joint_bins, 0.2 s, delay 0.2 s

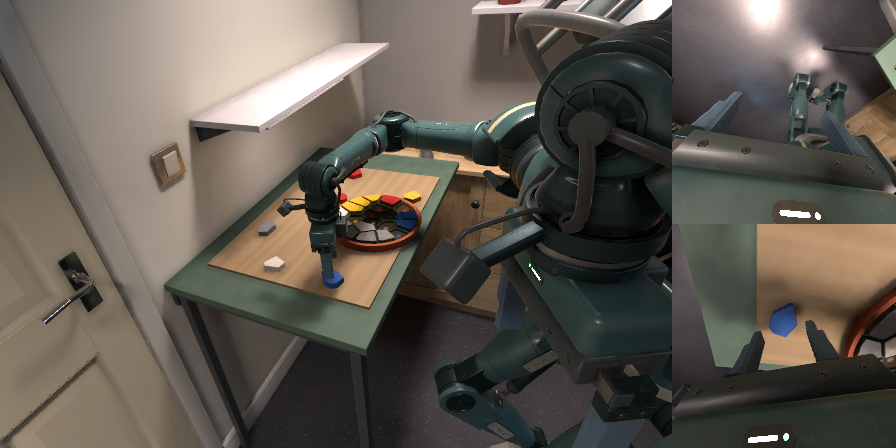R joints 83 48 -82 105 -94 94 65, 451 -206 63, -1 0 -100, -15 -99 0, 58. L joints 162 65 -116 113 133 -115 51, 284 306 347, 0 0 -100, 0 -100 0, 110. Torso joints 254. Base. Camera 423 489 626, 1 -83 -55, -99 6 -10

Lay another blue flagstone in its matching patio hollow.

128 128 128 128 128 128 128 135 128 128 128 128 128 128 128 255 128 128 128 128
